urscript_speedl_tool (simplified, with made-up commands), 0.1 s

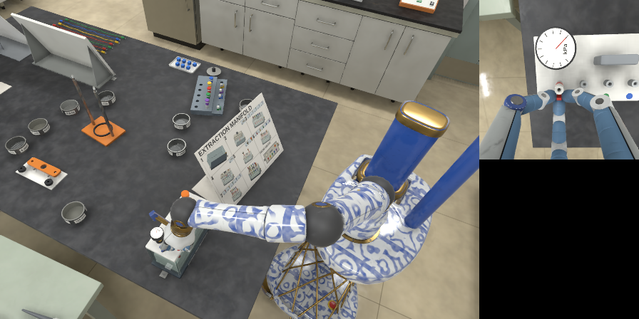R -161 949 415, -21 98 8, 83 13 55, 4, tips 0 -13 145, 11 7 145, -4 2 144. Base. Camera 1924, 3 78 63, 100 -4 0

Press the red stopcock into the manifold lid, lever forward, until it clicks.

speedl(in_tool([0.000, 0.000, 0.000, 0.00, 0.00, 0.00]), a=5)
rq_move(218)
set_thumb([0.000, -0.023, 0.003])
set_index([0.025, 0.013, 0.003])
set_middle([-0.051, 0.029, 0.007])
set_base([0.000, 0.000, 0.00])
